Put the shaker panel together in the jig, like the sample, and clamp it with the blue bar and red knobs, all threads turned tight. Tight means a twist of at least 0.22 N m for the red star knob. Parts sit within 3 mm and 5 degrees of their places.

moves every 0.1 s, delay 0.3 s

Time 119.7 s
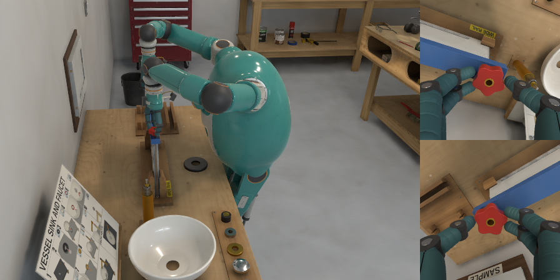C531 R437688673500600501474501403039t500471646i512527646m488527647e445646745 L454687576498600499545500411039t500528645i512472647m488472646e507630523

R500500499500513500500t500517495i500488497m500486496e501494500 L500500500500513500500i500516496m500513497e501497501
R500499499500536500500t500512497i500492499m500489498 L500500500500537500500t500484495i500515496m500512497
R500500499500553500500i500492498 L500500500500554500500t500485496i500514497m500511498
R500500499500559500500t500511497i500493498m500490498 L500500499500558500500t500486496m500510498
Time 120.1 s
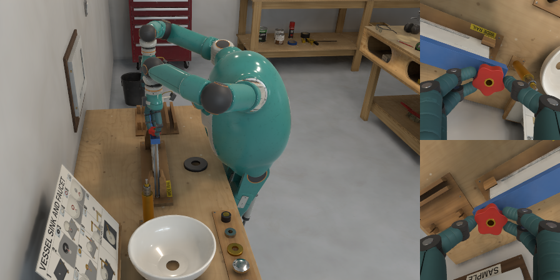C531 R437688672500600501473501404034t500474645i512524646m488526646e445645745 L454687576498600499544500410034t500526645i512473646m488475646e508630523

R500500500500560500500t500511497m500491498e504488501 L500500500499559500500i500513497
R500500500500560500500t500510497i500495499m500492498 L499500500499560500500t500487496i500512497m500509497
R500500499500560499500 L499500500500560500500i500513497m500510497e498503500
R500500499500560499500t500509498 L500500500500560500500i500512497m500509498
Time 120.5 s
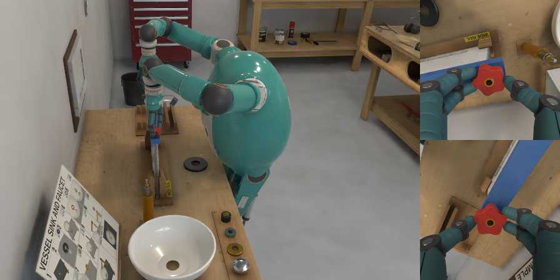C531 R437688672500600501414500449035t500473645i512525646m488526647e446641745 L453687576498600501470500405035t500526645i512473646m488475646e507632523

R500500499500560500500m500492498 L500500500500560500500t500488496
R500500499500559500500e503490500 L500500500500560500500
R500500499500559499500i500495499 L500500500500559500500
R500500500500560499500 L500500500500560501500e498503500
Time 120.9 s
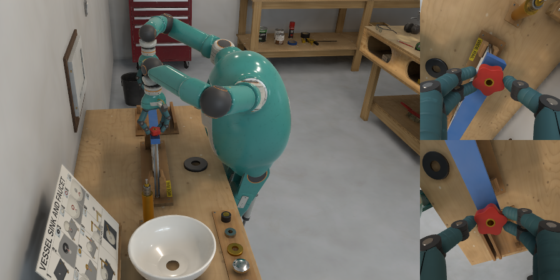C531 R437688672500600501406500534036t500473645i512525646m488526647e447638745 L453687576498600501407499463035t500526645i512474647m488475646e506634522

R500500499500560500500 L500500500500560501500
R500500499500560500500t500510497i500494498 L500500500500560501500
R500500499500560500500m500491498e504490499 L500500500500560500500t500486496
R500500500500560499500i500493498m500490497 L500500500500560500500
